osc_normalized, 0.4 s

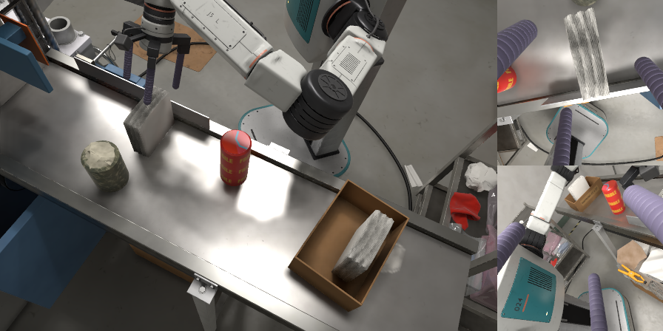R 450 -58 1308, -14 96 -24, 95 20 25, 116. L 623 244 1123, 32 31 -90, 69 -72 0, 116. Camera 635 855 1803, -21 -44 -87, -95 32 7

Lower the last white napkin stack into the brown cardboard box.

[0.000, 0.000, 0.000, 0.000, 0.000, 0.000, -1.00, 0.047, 0.048, -0.236, 0.000, 0.000, 0.000, -0.99]
